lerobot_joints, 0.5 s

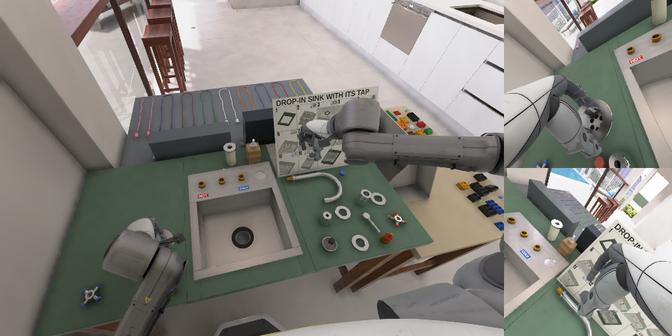R joints 39 75 -59 127 39 -55 58, 577 -297 1043, 0 0 -100, 96 27 0, 11, tips 17 31 122, 18 70 124, 7 47 80, -11 43 71. L joints -5 16 -37 132 -22 -97 52, 424 198 930, 0 0 -100, -94 -34 0, 78, tips 11 -4 134, 26 -98 135, 7 -99 135, -11 -47 60. Torso joints 865. Base. Head -12 50. Camera 130 -18 1559, 63 -13 -77, -21 -98 0
{"right_j1.pos": 39.3, "right_j2.pos": 75.4, "right_j3.pos": -59.2, "right_j4.pos": 127.4, "right_j5.pos": 38.6, "right_j6.pos": -54.7, "right_j7.pos": 58.3, "right_grip.pos": 10, "right_thumb_x.pos": 16.5, "right_thumb_y.pos": 31.3, "right_thumb_z.pos": 122.3, "right_index_x.pos": 17.8, "right_index_y.pos": 70.0, "right_index_z.pos": 123.7, "right_middle_x.pos": 7.1, "right_middle_y.pos": 46.6, "right_middle_z.pos": 79.6, "right_ring_x.pos": -10.6, "right_ring_y.pos": 43.3, "right_ring_z.pos": 71.2, "left_j1.pos": -5.3, "left_j2.pos": 16.0, "left_j3.pos": -36.7, "left_j4.pos": 131.7, "left_j5.pos": -21.5, "left_j6.pos": -96.9, "left_j7.pos": 52.0, "left_grip.pos": 75, "left_thumb_x.pos": 11.0, "left_thumb_y.pos": -4.3, "left_thumb_z.pos": 134.1, "left_index_x.pos": 25.6, "left_index_y.pos": -98.0, "left_index_z.pos": 135.2, "left_middle_x.pos": 7.1, "left_middle_y.pos": -98.7, "left_middle_z.pos": 135.4, "left_ring_x.pos": -10.7, "left_ring_y.pos": -47.1, "left_ring_z.pos": 59.9, "t1.pos": 865.3, "forward.pos": 0.0, "left.pos": 0.0, "turn_left.pos": 0.0, "pan.pos": -12.0, "tilt.pos": 50.0}

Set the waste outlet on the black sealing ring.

{"right_j1.pos": 39.2, "right_j2.pos": 75.5, "right_j3.pos": -59.1, "right_j4.pos": 127.5, "right_j5.pos": 38.6, "right_j6.pos": -54.7, "right_j7.pos": 58.4, "right_grip.pos": 11, "right_thumb_x.pos": 16.6, "right_thumb_y.pos": 31.3, "right_thumb_z.pos": 122.2, "right_index_x.pos": 17.7, "right_index_y.pos": 70.1, "right_index_z.pos": 123.6, "right_middle_x.pos": 7.1, "right_middle_y.pos": 46.5, "right_middle_z.pos": 79.2, "right_ring_x.pos": -10.6, "right_ring_y.pos": 43.3, "right_ring_z.pos": 71.3, "left_j1.pos": 9.7, "left_j2.pos": 24.2, "left_j3.pos": -43.1, "left_j4.pos": 123.2, "left_j5.pos": 8.2, "left_j6.pos": -78.0, "left_j7.pos": 28.2, "left_grip.pos": 61, "left_thumb_x.pos": 11.6, "left_thumb_y.pos": -22.9, "left_thumb_z.pos": 133.6, "left_index_x.pos": 24.6, "left_index_y.pos": -89.5, "left_index_z.pos": 135.5, "left_middle_x.pos": 7.1, "left_middle_y.pos": -90.4, "left_middle_z.pos": 134.5, "left_ring_x.pos": -10.7, "left_ring_y.pos": -46.5, "left_ring_z.pos": 60.3, "t1.pos": 865.1, "forward.pos": 0.0, "left.pos": 0.0, "turn_left.pos": 0.0, "pan.pos": -12.2, "tilt.pos": 49.8}
